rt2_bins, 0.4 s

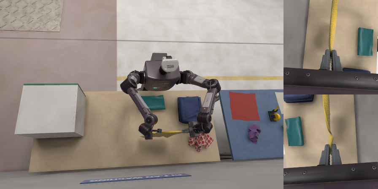R 548 -130 1371, 0 33 -94, 100 0 0, 4. L 547 128 1371, 0 -44 -90, -100 0 0, 4. Base. Camera 697 -345 2686, -32 12 -94, 5 99 10

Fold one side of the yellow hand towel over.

0 158 123 120 128 128 128 255 160 123 119 128 128 128 251 128 128 128
